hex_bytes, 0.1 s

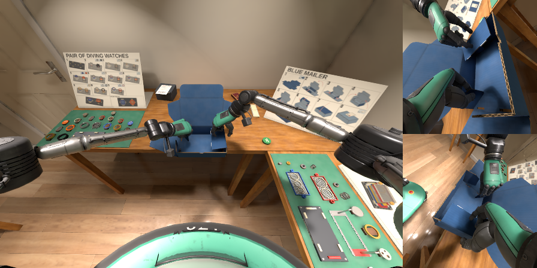R 100 487 424, 15 99 3, -99 15 8, 33, tips 15 15 124, 15 81 125, 6 43 74, -10 40 66, -21 39 59. L -77 525 452, -1 91 42, -89 18 -41, 0, tips 15 -42 123, 16 -54 125, 6 -45 63, -10 -43 56, -22 -42 51. Base. Head 0 48. Camera 1450, 0 75 66, 100 0 0

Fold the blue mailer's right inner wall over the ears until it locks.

7ED8117D3800800800A46800800800800800800800800800800800800800800800800800800800800800FFF800800800800800800800800800800800800800800800800800800800800
